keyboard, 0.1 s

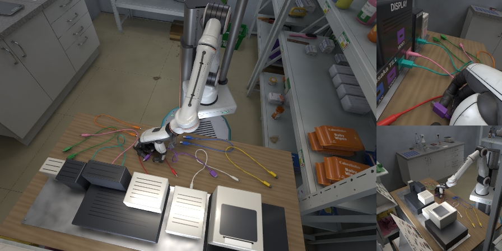R -136 811 361, -13 92 -37, -95 0 32, 16, tips 25 40 155, 24 93 156, 9 62 104, -14 56 91, -31 56 81. Base. Camera 810, 5 82 57, 100 -5 0

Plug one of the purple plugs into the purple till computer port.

> middle 0 0 1 little 0 0 2
